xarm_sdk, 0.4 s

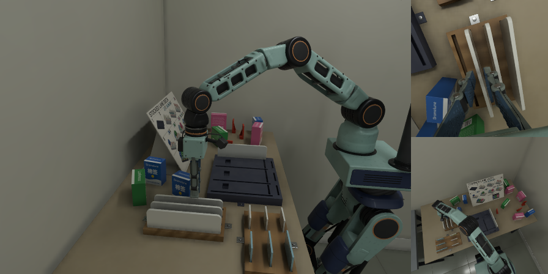R 590 292 98, 0 1 -100, 0 100 1, 20. Base. Camera 477 1084 570, 10 -93 -35, -99 -11 2
arm.set_servo_cartesian([590.0, 291.7, 98.2, 179.5, 0.0, 179.7])
arm.set_gripper_position(124)
base.move(0.0, 0.0, 0.0)

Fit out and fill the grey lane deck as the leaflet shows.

arm.set_servo_cartesian([591.9, 290.5, 57.7, 179.5, 0.1, 179.8])
base.move(0.0, -0.3, 0.0)
